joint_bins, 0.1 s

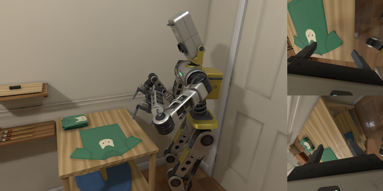R joints 3 11 -10 140 7 -111 105, 374 -197 919, 50 2 -87, -87 -3 -50, 77. L joints 57 39 -76 136 44 -103 -1, 346 112 916, 37 1 -93, -93 -3 -37, 110. Torso joints 431. Base. Camera 372 1162 1488, -2 -93 -36, -100 2 2

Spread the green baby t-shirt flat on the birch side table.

128 128 127 128 127 128 128 178 128 129 128 129 128 128 128 255 128 130 128 139
